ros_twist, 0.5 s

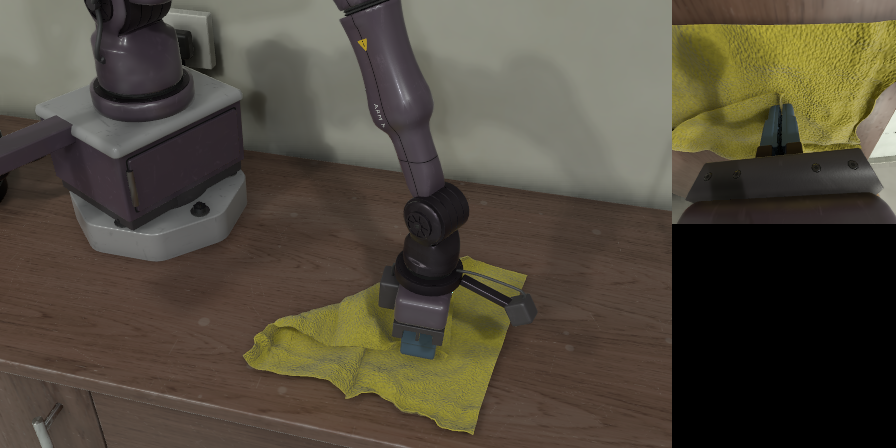R 439 10 815, 0 0 -100, 43 -90 0, 2. Camera 700 -470 1392, -50 62 -61, 77 64 2

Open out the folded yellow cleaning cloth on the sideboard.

twist: {linear: {x: -0.001, y: 0.005, z: 0.056}, angular: {x: 0.00, y: 0.00, z: 0.00}}
gripper: {position: 0.000}
